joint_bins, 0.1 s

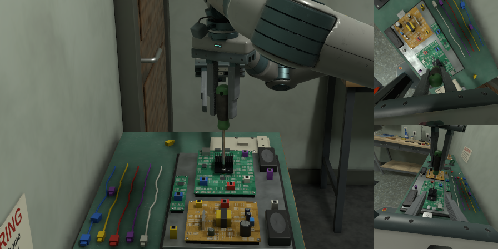R joints 54 37 -39 112 -76 71 -32, 554 -35 145, -3 88 -47, 100 4 0, 60. L joints 116 30 -98 107 113 -89 -38, 540 105 187, 0 0 -100, 91 -41 0, 33. Torso joints 613. Base. Camera 497 1234 629, 10 -92 -39, -99 -10 -2

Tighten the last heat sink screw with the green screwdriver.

128 128 128 128 128 128 128 120 131 127 127 127 130 128 133 46 128 128 128 128
